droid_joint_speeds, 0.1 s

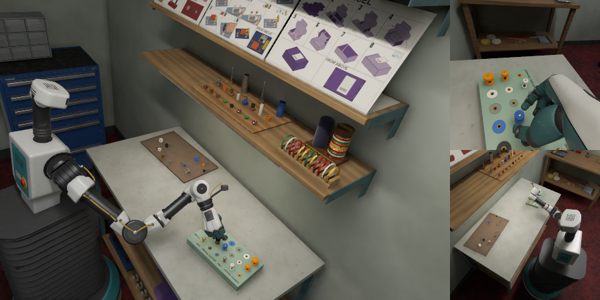R joints 32 52 86 1 -106 120, 444 -678 103, 39 -32 -86, -64 -77 0, 13, tips 15 27 125, 15 67 125, 7 43 74, -10 40 66, -21 39 60. Torso joints 238. Base. Camera -338 -1225 1189, 65 51 -57, 68 -72 13

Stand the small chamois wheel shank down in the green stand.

[0.01, -0.01, -0.02, -0.01, 0.01, -0.01, 0.86, 0.000, 0.000, 0.000, 0.000, 0.000, 0.000, 0.000, 0.000, 0.000, 0.000, 0.000, 0.000, 0.000, 0.000, 0.000, 0.000, 0.007, 0.104, 0.44]
